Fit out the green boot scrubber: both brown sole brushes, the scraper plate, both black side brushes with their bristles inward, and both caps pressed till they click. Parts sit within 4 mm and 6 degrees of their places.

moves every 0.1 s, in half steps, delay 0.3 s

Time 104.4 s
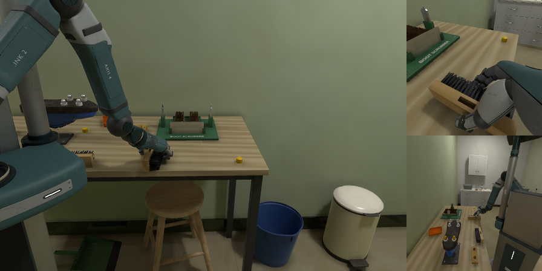C524 R459620482480579558598516513063t515508624i521586625m504587625e423493420

Rt500499500i500500501m500495500
Rt500503500i500498500m500499500
Rt501510499i500495499m500499499
Rt501517499i500491499m500497499
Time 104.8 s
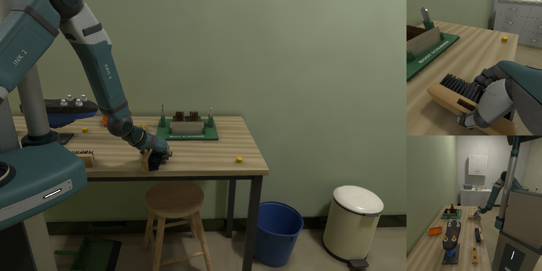C524 R459620482480579558598516513055t515511624i521581625m504581625e423493420

Rt501517498i500490499m500495499
Rt501517498i499488499m500493499
hold
hold
R500480500
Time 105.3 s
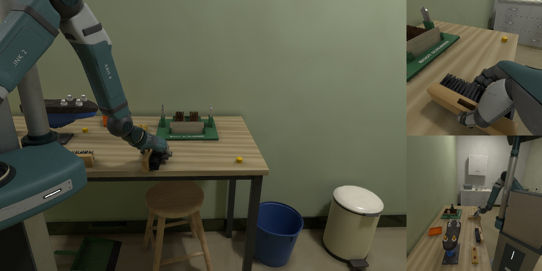C524 R459620482480579558598516513053t515513624i521581625m504581625e423493420

R504462499500502500500
R525450494502506499500
R552448489500510500500
R578456484500516500500
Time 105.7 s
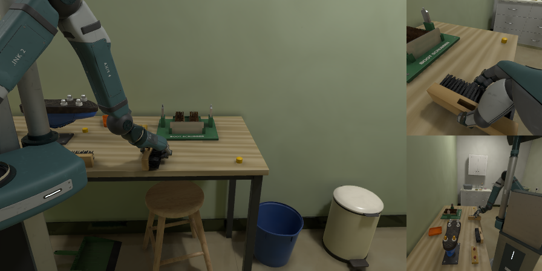C524 R459617482480579558598516513052t515513624i521581625m504581625e422492420

R594466479500518500500
R603472477500518500500
R605472476500518500500
R604472475500516500500
